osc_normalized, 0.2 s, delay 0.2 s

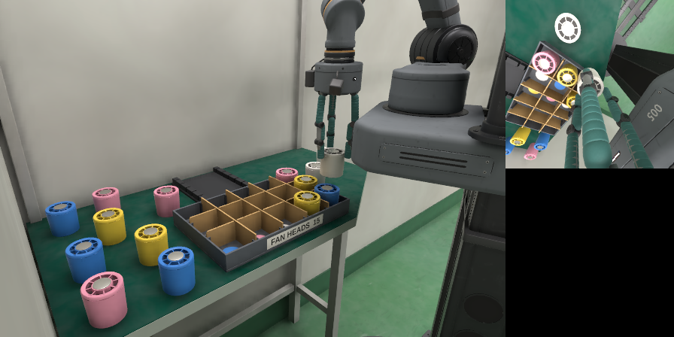R 236 1 141, 0 -1 -100, -52 -85 2, 56. Base. Camera 10 747 389, 48 -80 -36, -86 -51 -1

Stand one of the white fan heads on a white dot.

[0.071, 0.289, -0.003, 0.000, 0.000, 0.000, 0.22, 0.000, 0.000, 0.000]
